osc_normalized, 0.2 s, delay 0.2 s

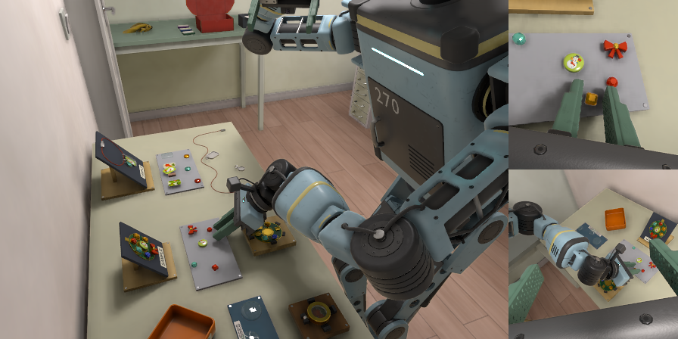R 350 -124 1253, 43 73 -53, 85 -52 -2, 110. L 524 -17 823, 70 -18 -69, -24 -97 1, 22. Camera 625 614 1429, -24 -79 -56, -96 29 0

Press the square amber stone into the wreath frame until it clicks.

[0.000, 0.000, 0.000, 0.000, 0.000, 0.000, -1.00, -0.001, 0.000, 0.005, 0.000, 0.000, 0.000, 1.00]
